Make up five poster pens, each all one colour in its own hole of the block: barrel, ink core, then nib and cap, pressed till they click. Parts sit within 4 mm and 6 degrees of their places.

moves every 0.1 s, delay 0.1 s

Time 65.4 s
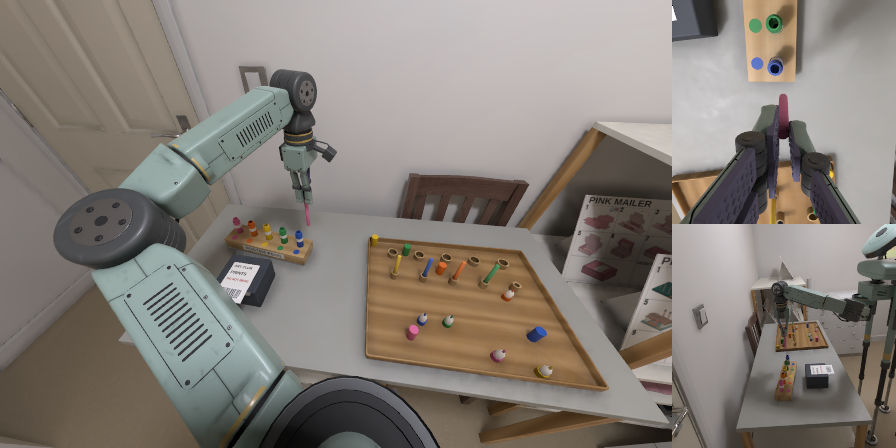C543 R474588371500600500529500596007e433551293

R445501513
R445501513
R446501513
R447501514
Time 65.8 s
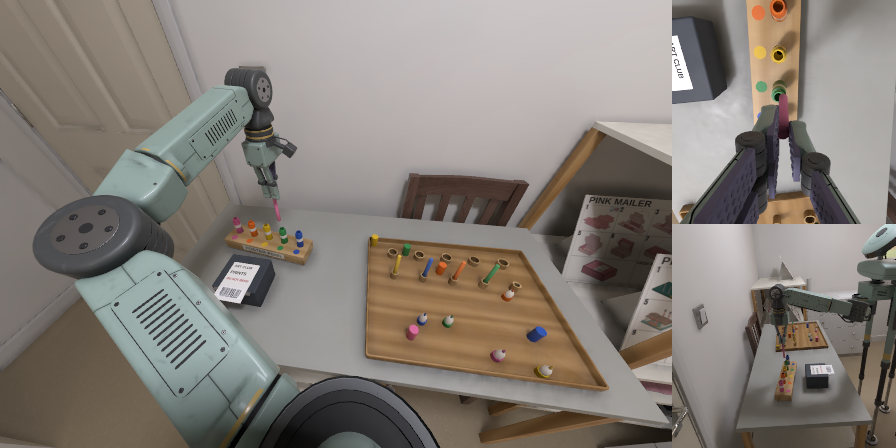C543 R450589377501600500529500596007e432553293

R446501514
R447502513
R448504513
R460507511
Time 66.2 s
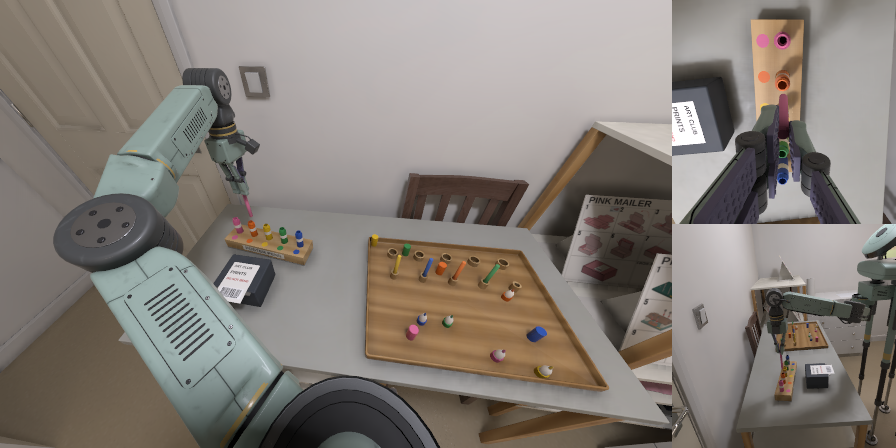C543 R427589382501600499529500596007e435555298

R473508508
R485506504
hold
hold
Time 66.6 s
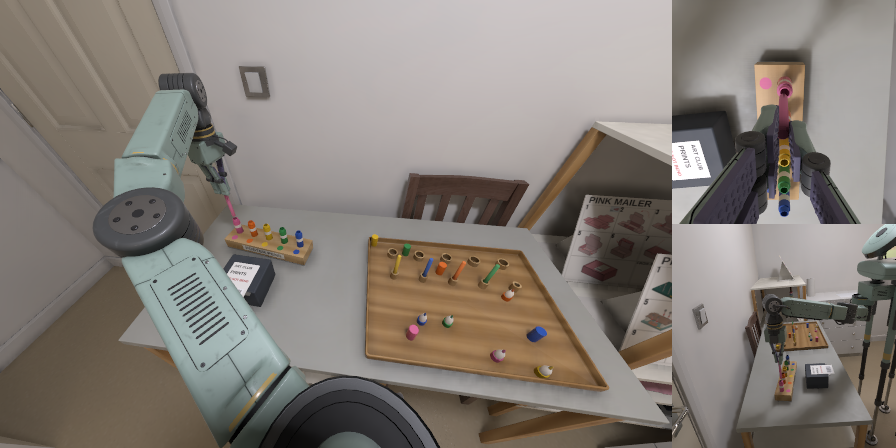C543 R417592385500600500529500596007e437556301

hold
hold
R501503502
R501507503
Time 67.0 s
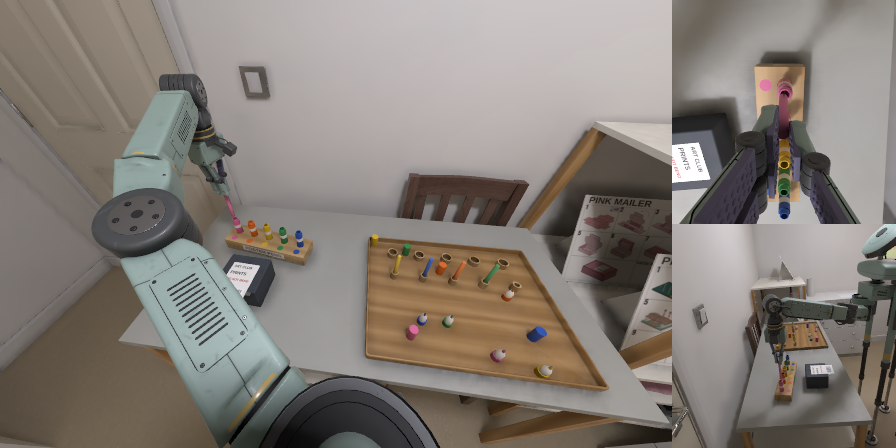C543 R417592385500600500529500596007e437556301

R500511502
R500515501
R500526500
R500538500
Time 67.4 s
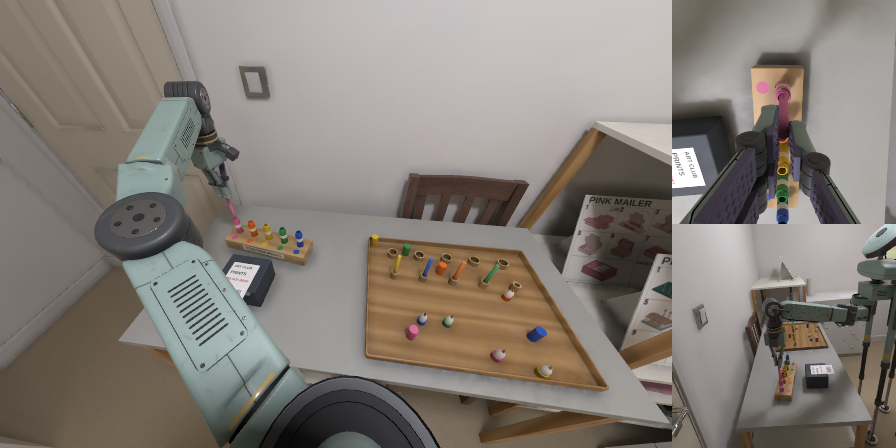C543 R417598386500600500529500596007e435559300

R500545500
R500542500
R500529500
R500513500
